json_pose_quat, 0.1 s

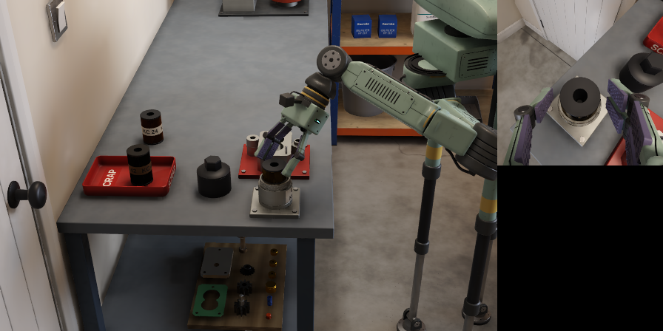R 675 137 113, 63 19 -76, 30 -95 1, 73. Base. Camera 1103 1391 916, -24 -82 -52, -95 30 -4
{"arm": {"position": [0.675, 0.137, 0.113], "rotation": [0.049, -0.926, -0.146, -0.346], "gripper": 0.073}, "base": [0.000, 0.000, 0.000]}

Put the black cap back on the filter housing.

{"arm": {"position": [0.676, 0.130, 0.142], "rotation": [0.021, -0.919, -0.220, -0.326], "gripper": 0.099}}
